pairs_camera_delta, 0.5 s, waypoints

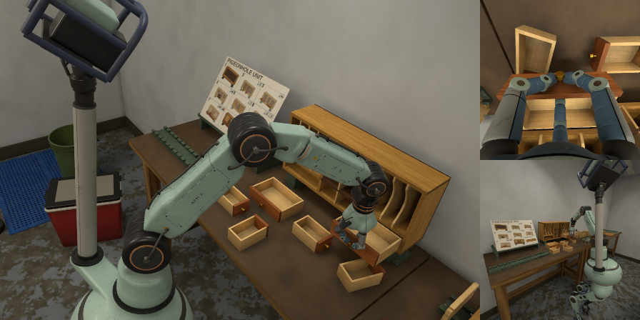R 339 246 1136, 0 78 63, -9 -62 78, 11, tips 0 -13 145, 12 6 145, -11 7 146. Base. Camera 943, 6 -82 -57

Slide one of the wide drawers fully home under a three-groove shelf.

position x=+7 y=-4 z=+4 rotation rx=+0.1 ry=+0.1 rz=-0.1 grip=-10 thumb thumb_x=+0 thumb_y=+16 thumb_z=-10 index index_x=-23 index_y=-11 index_z=-15 middle middle_x=+24 middle_y=-14 middle_z=-17 | base forward=+0 left=+0 turn_left=+0.0
